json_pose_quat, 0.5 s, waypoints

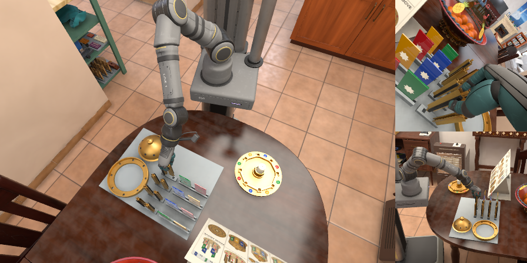R 528 -92 159, 0 0 -100, 96 -28 0, 3, tips 13 27 104, 13 49 106, 5 37 57. Base. Camera 776 93 918, -48 -13 -87, -22 97 -2
{"arm": {"position": [0.528, -0.092, 0.159], "rotation": [0.001, 0.800, 0.600, -0.001], "gripper": 0.003, "thumb": [0.013, 0.027, 0.104], "index": [0.013, 0.049, 0.106], "middle": [0.005, 0.037, 0.057]}, "base": [0.000, 0.000, 0.000]}

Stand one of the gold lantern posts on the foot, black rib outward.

{"arm": {"position": [0.517, -0.052, 0.264], "rotation": [-0.032, 0.839, 0.542, -0.020], "gripper": 0.000, "thumb": [0.014, 0.034, 0.102], "index": [0.014, 0.042, 0.103], "middle": [0.005, 0.037, 0.055]}}
